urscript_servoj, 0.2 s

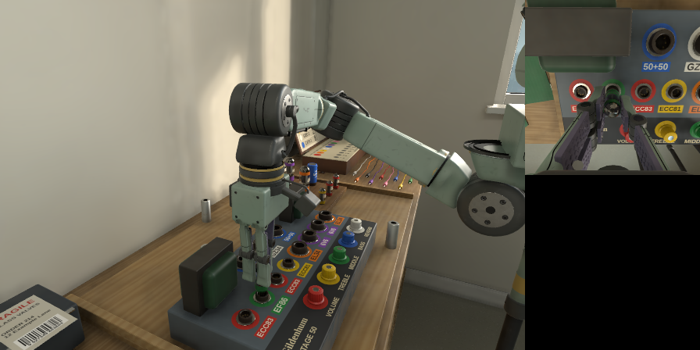R joints 9 112 -78 102 -67 97 -83, 552 341 128, 2 0 -100, 0 -100 0, 18. Torso joints 608. Base. Camera 339 727 432, 45 -83 -32, -88 -47 -1
servoj([0.1506, 1.9533, -1.3573, 1.7736, -1.1665, 1.6916, -1.4549])
rq_move(216)
set_torso([0.608])
set_base([0.000, 0.000, 0.0000])

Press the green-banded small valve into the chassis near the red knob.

servoj([0.1525, 1.9414, -1.3698, 1.7861, -1.1783, 1.6790, -1.4509])
rq_move(255)
